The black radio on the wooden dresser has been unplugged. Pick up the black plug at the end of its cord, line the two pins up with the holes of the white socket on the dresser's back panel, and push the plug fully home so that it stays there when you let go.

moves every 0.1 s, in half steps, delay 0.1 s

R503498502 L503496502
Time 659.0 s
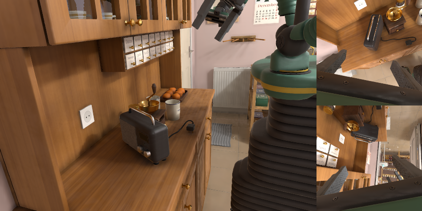C520 R564509549447549431585530456110e652443548 L537509433447584511572538558110e622490378

B500504500
B499514500
B499528500
B498541500
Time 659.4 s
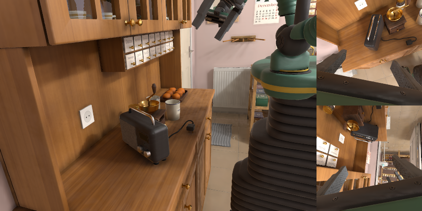C520 R564509548446549431584530455110e651443545 L537508432447584511572538558110e621490376

B498551500
B497558500
B497562500
B497561500
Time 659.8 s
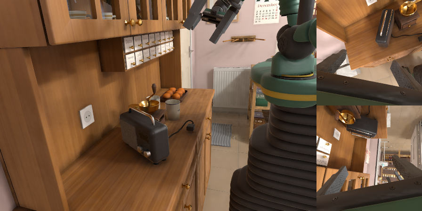C520 R553509525447549431585530456110e643443526 L526509409447584511572538558110e612491357

B497556500
B498549500
L508494513 B498540501
B499528501
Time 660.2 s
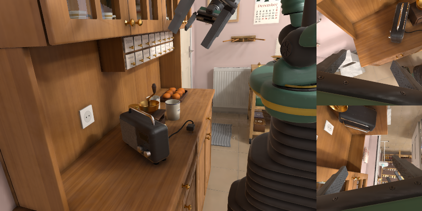C520 R543509502447550432585530456110e632443503 L516509385447584512572537558110e602490334

B499514500
hold
hold
hold
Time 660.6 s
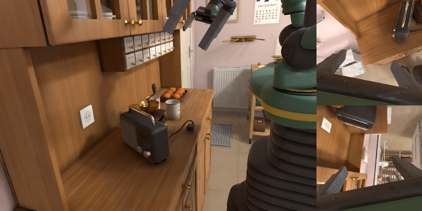C520 R541509498447550431585530456110e629443497 L514509381447584512572537558110e599489328

hold
hold
hold
hold
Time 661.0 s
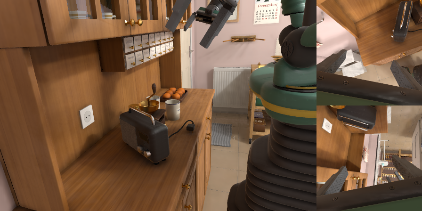C520 R542509499447549431585530456110e629443497 L515508383447584511572538558110e599490328

hold
hold
hold
L502502511497504500497e488508496
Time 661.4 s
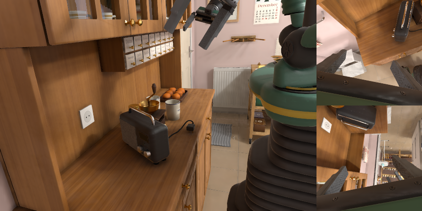C520 R541509498447549431585530456110e629443496 L514509381447584512572537558110e599490327

L496510517494512501487e473514493
L486524530490522503500e463516493
L480536542485534504487
L475546556479548505500
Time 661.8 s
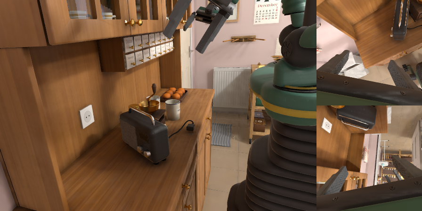C520 R541509498447549431585530456110e629443497 L512513386447584513578541548090e594492326

L472550564475558507487
L471550565473562510500
L472548564474564513489
L475546563474566513500
